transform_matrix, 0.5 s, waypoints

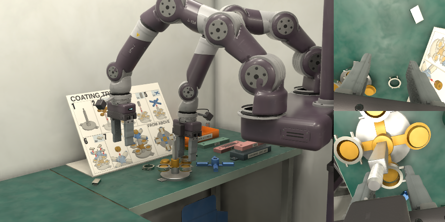R 386 83 61, 2 5 -100, 98 -21 1, 48. L 509 262 141, 0 0 -100, 98 -21 0, 56. Base. Camera -443 1281 519, 59 -78 -20, -80 -60 -3
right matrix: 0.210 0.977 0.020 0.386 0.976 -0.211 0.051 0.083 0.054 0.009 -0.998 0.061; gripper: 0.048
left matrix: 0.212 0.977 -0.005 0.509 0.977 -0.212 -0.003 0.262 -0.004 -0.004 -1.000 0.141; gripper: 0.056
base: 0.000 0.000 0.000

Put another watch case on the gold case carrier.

right matrix: 0.210 0.977 0.021 0.387 0.976 -0.211 0.052 0.083 0.056 0.010 -0.998 0.053; gripper: 0.038
left matrix: 0.212 0.977 -0.005 0.509 0.977 -0.212 -0.002 0.262 -0.003 -0.004 -1.000 0.141
